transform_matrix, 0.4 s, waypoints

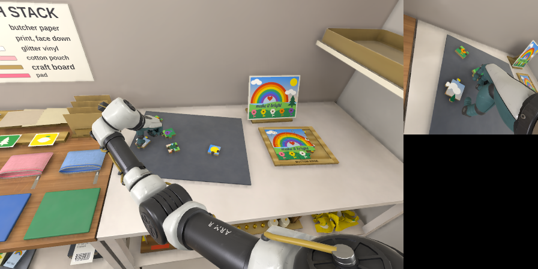R 657 -225 37, 0 0 -100, 45 -89 0, 30, tips 16 16 107, 16 78 107, 7 44 74, -10 40 66, -21 39 59. Base. Head -35 38. Camera 109 -52 579, 58 -45 -68, -58 -81 5
matrix: 0.894 0.449 -0.002 0.657 0.449 -0.894 0.000 -0.225 -0.002 -0.001 -1.000 0.037; gripper: 0.030; thumb: 0.016 0.016 0.107; index: 0.016 0.078 0.107; middle: 0.007 0.044 0.074; ring: -0.010 0.040 0.066; little: -0.021 0.039 0.059
base: 0.000 0.000 0.000
head: -0.619 0.670

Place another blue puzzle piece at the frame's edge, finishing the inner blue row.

matrix: 0.878 0.479 -0.001 0.664 0.479 -0.878 -0.001 -0.211 -0.001 0.000 -1.000 0.024; gripper: 0.031; thumb: 0.016 0.015 0.107; index: 0.016 0.079 0.107; middle: 0.007 0.044 0.075
